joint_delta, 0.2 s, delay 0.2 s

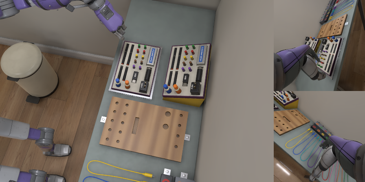R joints 24 33 -12 144 21 -103 33, 362 -192 129, -10 0 -99, 99 0 -10, 96, tips 15 -12 123, 21 106 124, 4 106 125, -13 107 122. L joints 16 51 20 99 72 -70 -55, 442 442 107, 18 19 -97, -72 69 0, 28, tips 15 -17 125, 15 -77 125, 7 -43 74, -10 -40 66. Torso joints 449. Base. Camera 572 -119 914, -4 37 -93, 100 7 -2

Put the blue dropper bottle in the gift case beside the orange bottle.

L501501500485504503485500t500500500i500500500m500500500r500500500
